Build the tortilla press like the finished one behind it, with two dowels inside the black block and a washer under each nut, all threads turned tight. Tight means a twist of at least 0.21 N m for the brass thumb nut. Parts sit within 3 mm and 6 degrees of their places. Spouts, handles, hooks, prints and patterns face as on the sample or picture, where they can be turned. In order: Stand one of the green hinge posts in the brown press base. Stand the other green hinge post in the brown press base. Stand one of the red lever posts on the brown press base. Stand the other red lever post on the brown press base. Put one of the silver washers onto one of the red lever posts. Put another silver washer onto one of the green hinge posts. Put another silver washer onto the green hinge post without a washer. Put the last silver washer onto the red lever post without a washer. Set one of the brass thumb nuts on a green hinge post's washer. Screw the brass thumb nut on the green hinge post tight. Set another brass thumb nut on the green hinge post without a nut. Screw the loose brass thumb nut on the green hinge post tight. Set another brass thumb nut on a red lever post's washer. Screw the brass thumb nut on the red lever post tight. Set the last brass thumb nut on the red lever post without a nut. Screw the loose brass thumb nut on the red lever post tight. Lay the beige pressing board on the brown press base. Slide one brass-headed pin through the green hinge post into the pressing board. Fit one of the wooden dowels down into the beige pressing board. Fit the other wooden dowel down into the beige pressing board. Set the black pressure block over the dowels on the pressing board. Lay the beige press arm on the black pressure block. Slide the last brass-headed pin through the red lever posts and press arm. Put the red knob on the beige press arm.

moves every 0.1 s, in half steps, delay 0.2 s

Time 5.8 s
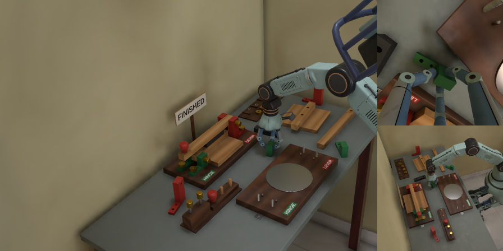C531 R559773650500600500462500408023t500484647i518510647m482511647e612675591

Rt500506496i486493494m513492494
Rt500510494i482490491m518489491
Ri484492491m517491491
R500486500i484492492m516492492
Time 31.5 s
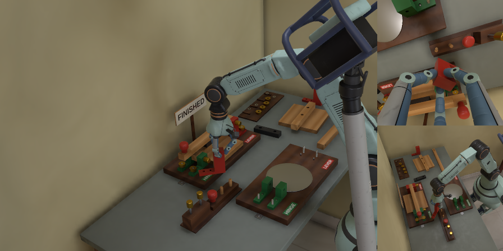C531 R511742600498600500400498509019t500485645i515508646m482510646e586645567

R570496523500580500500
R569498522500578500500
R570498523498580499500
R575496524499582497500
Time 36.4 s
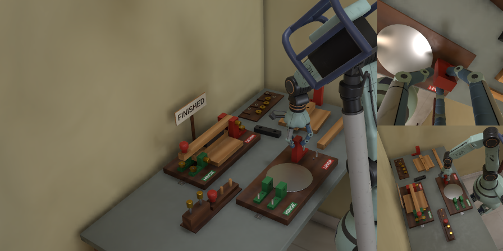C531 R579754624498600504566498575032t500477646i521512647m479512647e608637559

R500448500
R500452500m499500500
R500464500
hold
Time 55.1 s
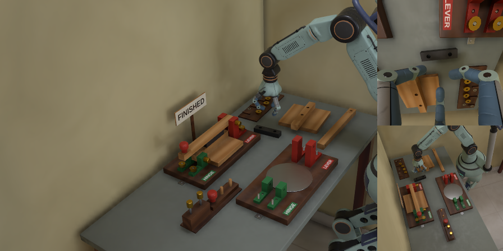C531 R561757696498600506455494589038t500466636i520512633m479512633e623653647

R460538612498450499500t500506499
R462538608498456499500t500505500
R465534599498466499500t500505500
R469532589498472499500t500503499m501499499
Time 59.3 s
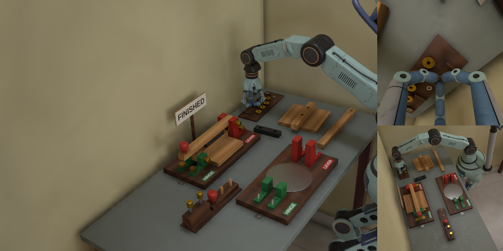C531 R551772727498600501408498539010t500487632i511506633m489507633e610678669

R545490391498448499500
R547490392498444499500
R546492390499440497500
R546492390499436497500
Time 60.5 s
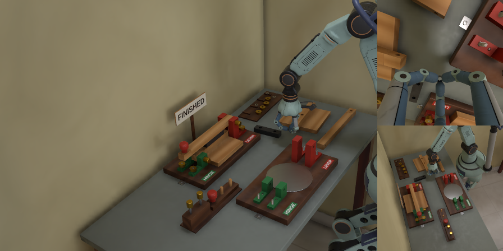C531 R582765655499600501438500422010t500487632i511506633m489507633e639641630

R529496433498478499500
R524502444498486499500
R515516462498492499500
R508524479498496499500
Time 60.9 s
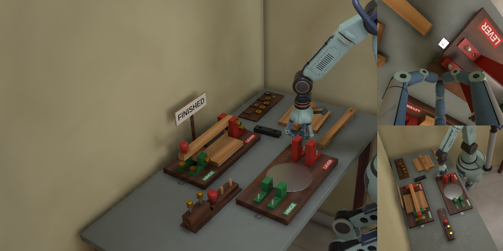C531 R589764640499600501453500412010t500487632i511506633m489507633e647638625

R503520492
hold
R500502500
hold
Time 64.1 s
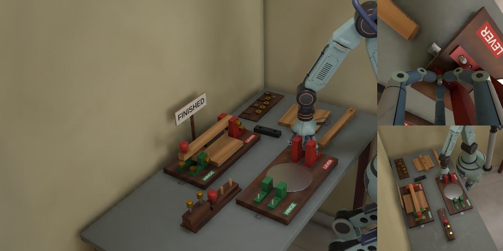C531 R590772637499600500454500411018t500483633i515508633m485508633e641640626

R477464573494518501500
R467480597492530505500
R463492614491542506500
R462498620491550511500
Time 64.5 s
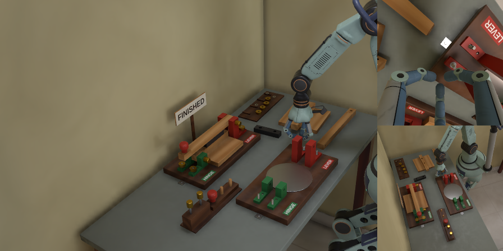C531 R585764651497600496443495418018t500483633i515508633m485508633e642640628

R462500620491556513500
R463500618490562515500
R464500617492566516500
R463498618495568518500
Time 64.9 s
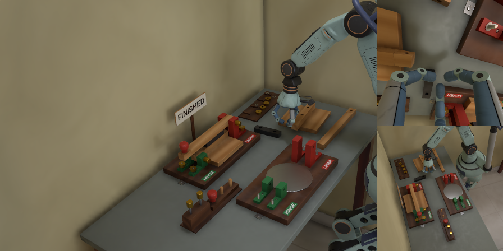C531 R577764677486599491416483449018t500483633i515508633m485508633e634645640

R462498616497570519500
R462500616499570521500
R462500616503570521500
R460500615506568520500
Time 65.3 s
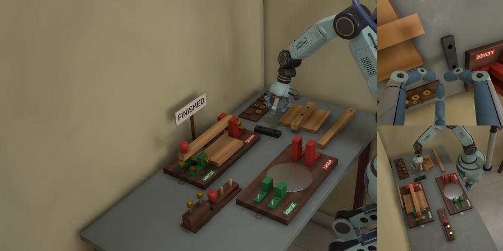C531 R568763703469595499405469499018t500483633i515508633m485508633e630651651

R460500612506566520500
R462500608506558516500
R461498606508552514500
R464498598509544513500
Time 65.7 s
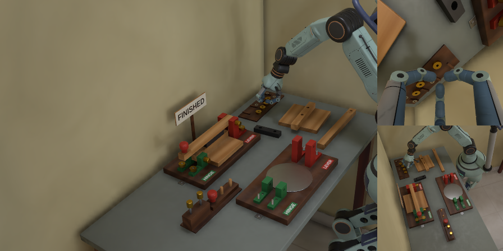C531 R559762729461590519420456541018t500483633i515508633m485508633e626657660

R469500587508534510500
R472502574507526507500
R476508560507518504500
R481518540503510502500
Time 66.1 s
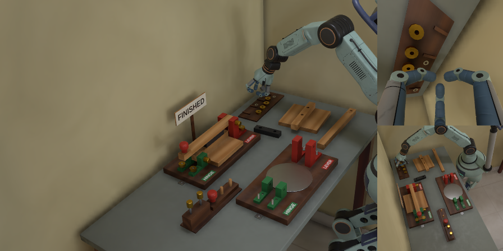C531 R552762749461586534437449559018t500483633i515508633m485508633e621666668

R489526521502506501500
R495520508
R499510502
hold
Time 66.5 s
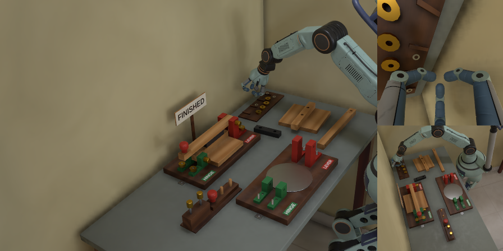C531 R549766756463585537441448561018t500483633i515508633m485508633e618672672

hold
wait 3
Rt500488501i510506500m490506500
Rt500483504i520512509m480512509
Rt500478511i520512512m480512512
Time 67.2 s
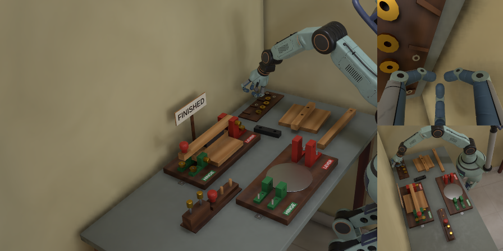C531 R549767756462585537441447561019t500483633i515508633m485509633e618672672

Rt500481512i515509511m485509511
Ri508505506m492505506
hold
hold
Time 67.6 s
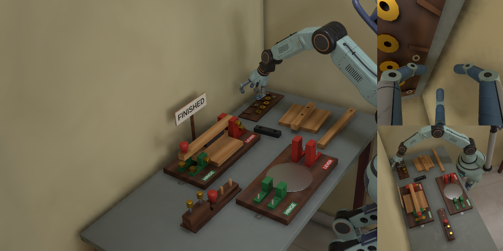C531 R549767756462585537441447561069t500457645i537521645m463521645e618672672

hold
hold
hold
R500506500
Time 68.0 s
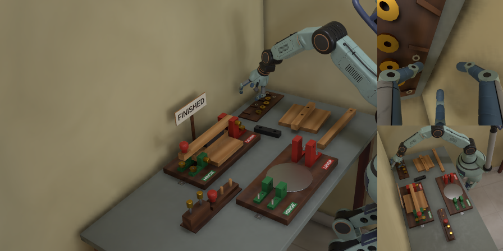C531 R549767756462585537441447561075t500454646i539523647m461523647e618672672

R501516498
R499524497
R499524497
R501522498
R500518500
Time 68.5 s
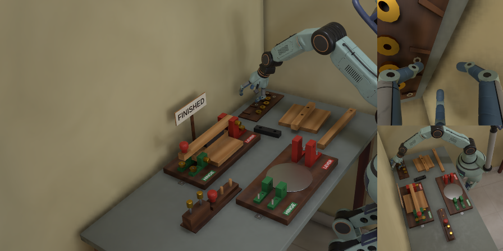C531 R549770755462585537441447561075t500454646i539523647m461523647e618674673

R496510502
R493506503
R490506505t500497501
R488504507502500501500t500496501
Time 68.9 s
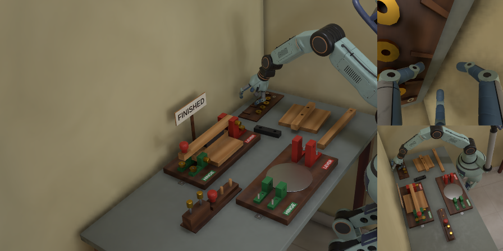C531 R549773755463585537441447561073t500457646i539523647m461523647e617675673

R490504505t500495501
hold
Rt500494501
hold
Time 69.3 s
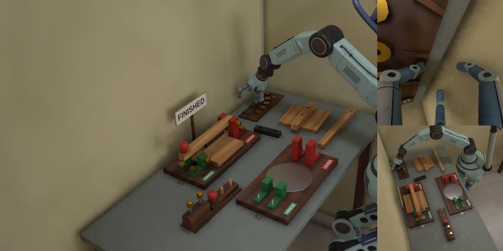C531 R547773756462585537441447561073t500457646i539523647m461523647e616676674

Rt500493501
hold
Rt500492501
R500502500t500505495i490494488m510494488
R500498500t500510490
R501486498498500499500t500512487i490494488m510494488
R506472494494500494500t500511491i491495495m509494495
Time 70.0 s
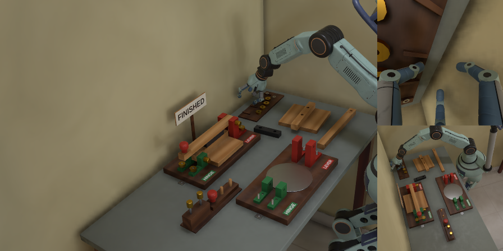C531 R547773756462585537441447561062t500458644i533519641m467519641e616676674

R512478489484498485500i491495498m510494498
R514494485469498471500t500504499i490494499m510494499
R515508488463500462500t500503499i495497499m505497499
R514516490461502461500t500505500i495497500m505497500
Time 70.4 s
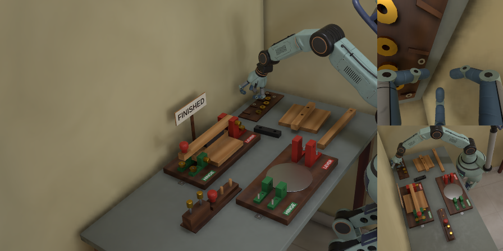C531 R549769754470591529436458565036t500472633i522513633m478512633e616678675

R511522490465500466500t500507500i496498500
R508528491478500479500t500505500i497498500
R506528494489500488500t500504500
R502516497t500504500
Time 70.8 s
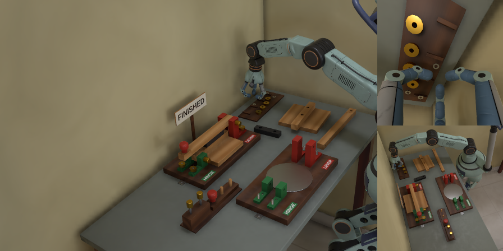C531 R553773752495600504430494571023t500478633i516509633m484509633e610699684

R501508498t500501499i497498498m503498498
R500504500t500501500i499500500m501500500
Rt500501500i501500500
Ri501501501
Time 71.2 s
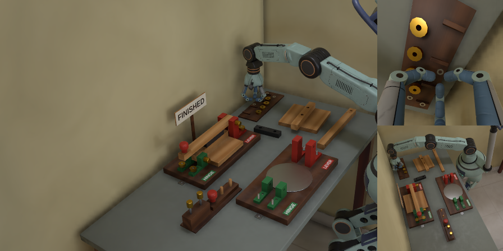C531 R553776751499600501430499571017t500481632i514508632m486508632e610703685

hold
Rm499500500
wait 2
R497510501
R496520502498500499500
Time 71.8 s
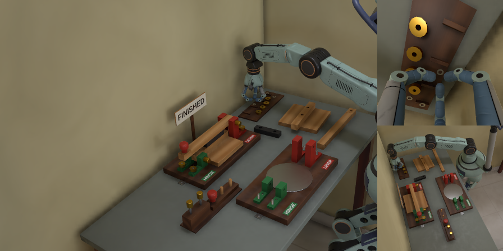C531 R553776751499600501430499571018t500482633i514509633m485508633e610703685

R499522502
R500522500
R500516500
R499512502
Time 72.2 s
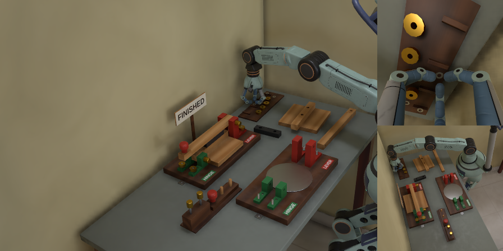C531 R553781751499600500430500571018t500482633i514509633m485508633e609707686

R500506500
hold
hold
hold
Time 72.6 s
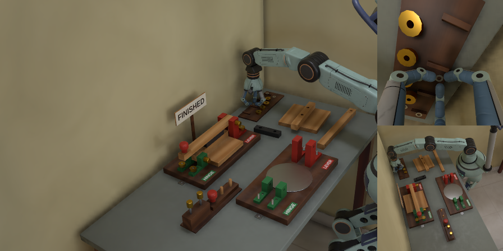C531 R553782751499600500430500571018t500482633i514509633m485508633e609708686

Rt500505500i496497500m504498500
hold
Rt500505500i496497500m504498500
Rt500504500i495497500m504498500
Rt500500499i499500500m501500500
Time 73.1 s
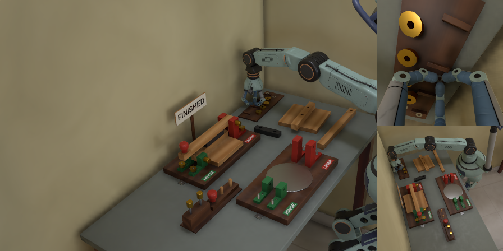C531 R553782751499600500430500571010t500487633i511506633m488507633e609708686

R499502502t500502498i496498497m504498497
R499500502t500503497i495497496m505497496
R500486500
R501466498
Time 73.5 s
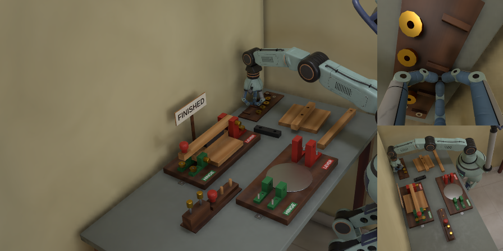C531 R553782751499600500430500571009t500487633i511506633m489506633e609708686

R501446498
R499428490
R497418467
R493418441
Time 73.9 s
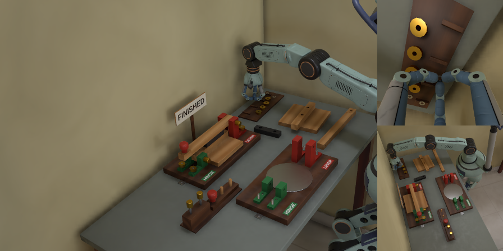C531 R553771750499600500430499571009t500487633i511506633m489506633e610702684

R490438411500496500500
R489468391500494500500
R490488382500494500500
R491496380498494499500
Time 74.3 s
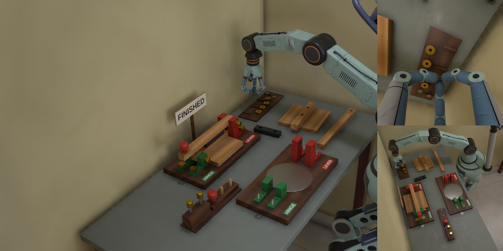C531 R551758732499600500428499570009t500487633i511506633m489506633e611679671

R489500379498492499500
R489502379498492499500
R489500379498492499500
R488500377498490499500
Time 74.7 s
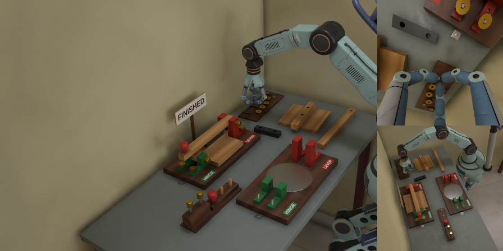C531 R549758705499600501425499566009t500487633i511506633m489506633e613664656

R489500379498490499500
R488500381500490500500
R488500381500490500500
R488498381498490499500
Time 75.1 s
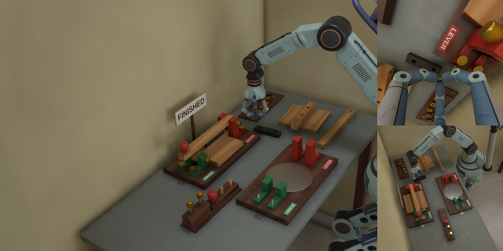C531 R547758678499600501420499560009t500487633i511506633m489506633e616656643

R488498381497490501500
R488500381497490501500
R488500381498490499500
R487500378498488499500
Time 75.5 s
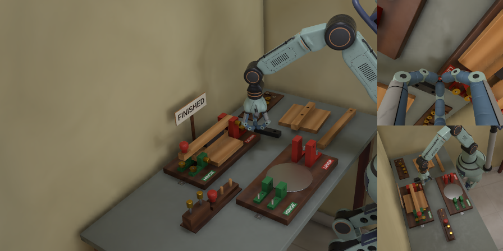C531 R544758652499600500416499554009t500487633i511506633m489506633e618652633

R488500381497488501500
R488500381497490501500
R489500379500492500500
R489500379500492500500
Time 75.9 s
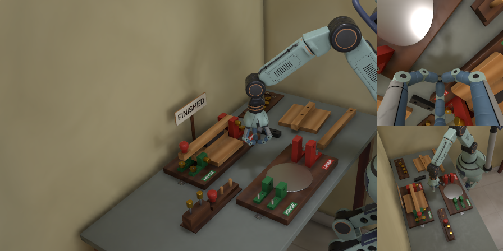C531 R542758625499600500411499546009t500487633i511506633m489506633e617651624

R488500381497492501500
R488502381497492501500
R490502382498492499500
R489500386498492499500
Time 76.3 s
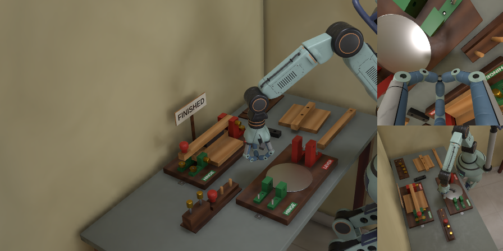C531 R540758598499600500409499541009t500487633i511506633m489506633e614653615

R489500398
R491506414499496502500
R492522434
R494536454
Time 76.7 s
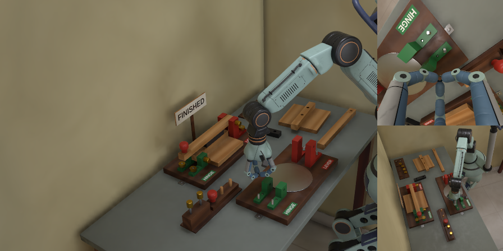C531 R538758575499600500407499537009t500487633i511506633m489506633e610657606

R496540476
R500536493
R501524498
R500512500
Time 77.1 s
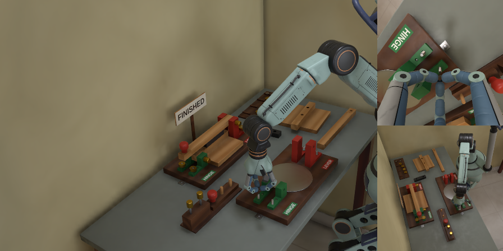C531 R537766569499600500407499536009t500487633i511506633m489506633e606661602

Rt500502499i495497496m505497496
hold
hold
hold
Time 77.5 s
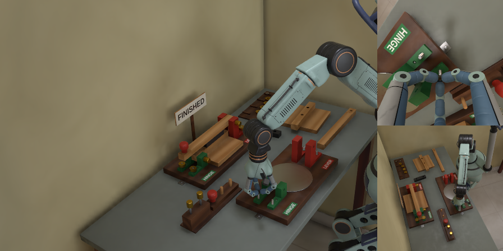C531 R537768569499600499407499536009t500487633i511506633m489506633e605662602

hold
R500502500500498500500
R499504502
R499504502
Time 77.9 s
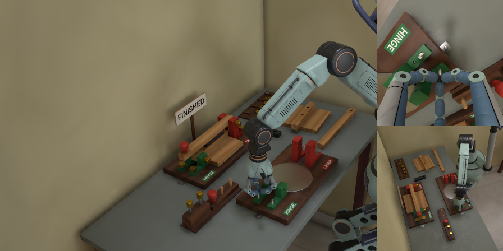C531 R537768569499600499407499536009t500486633i511505633m489506633e605662602

R500506500
R500510500
R500514500
R500514500
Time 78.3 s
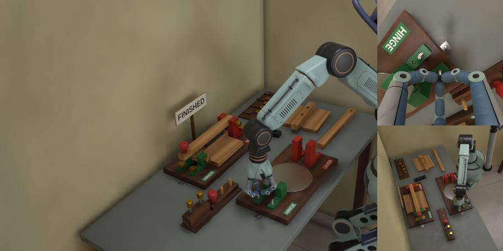C531 R537769569499600499407499535009t500486633i511505633m489506633e604663602

R500514500
R500516500
R500516500
R500510500
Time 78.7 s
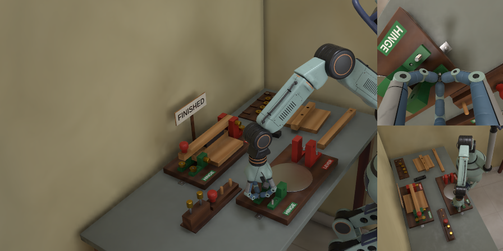C531 R537773569499600499407499535009t500486633i511505632m489506632e603664601

hold
Rt500504498m504498497
hold
Rt500503498i497498498m503498498
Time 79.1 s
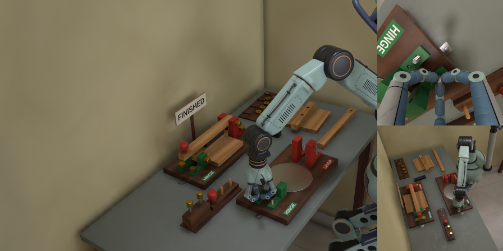C531 R537774569499600499407499535009t500486633i511505632m489506632e603664601

Rt500501499i499499499m501499499
Rt500499500i501500500m499500500
Rt500496500i503502500m497502500
Rt500496500i503502500m497502500
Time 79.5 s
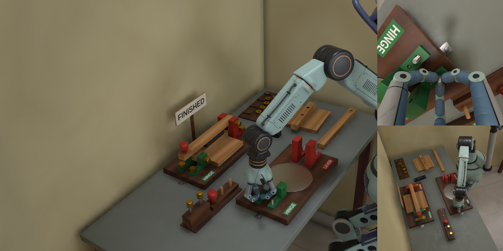C531 R537774569499600499407499535010t500486633i511506633m489506632e603664601

Ri503502500
hold
Ri501501500m499501500
R500496500
R500476500
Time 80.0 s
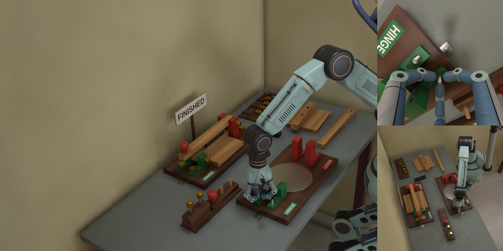C531 R537774569499600499407499535017t500483633i514508632m486508632e603664601

R501452503
R503432514
R506424532498502499500
R512438567498506499500
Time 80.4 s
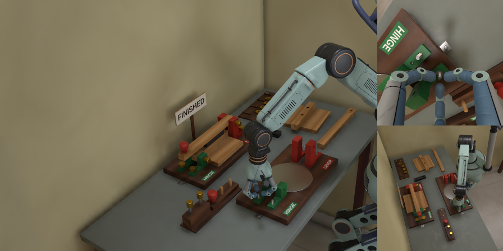C531 R537767569499600499406499535018t500482633i514508633m485508632e607660603

R519466597500510500500
R521488613500514500500
R522504618500516500500
R521510620500518500500
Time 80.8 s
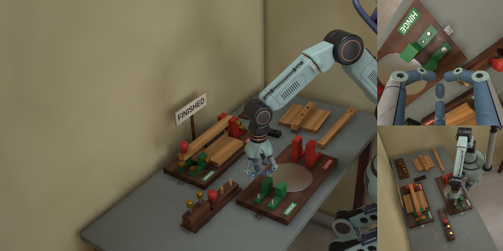C531 R540755586498600498409499541018t500482633i514508633m485508632e615653613

R521510620502520501500
R522508618502522501500
R523508617500522500500
R522510618500524500500
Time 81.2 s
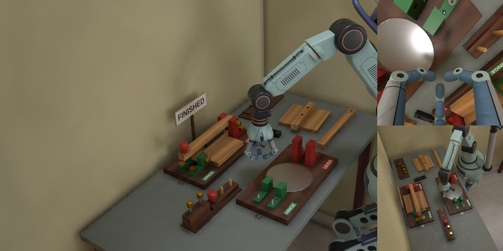C531 R544757612497600498415499553018t500482633i514508633m485508632e620649622

R520510617502526501500
R521510616502526501500
R523510617502526501500
R522510618502528501500
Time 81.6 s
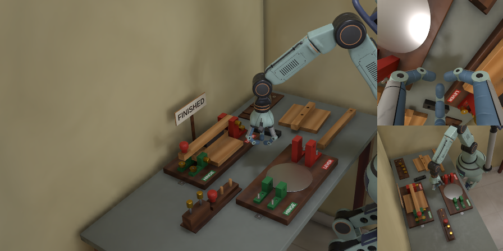C531 R549759639496600498427499568018t500482633i514508633m485508632e622649630

R520510617502528501500
R520510617502530501500
R520508617502530501500
R522510618502528501500
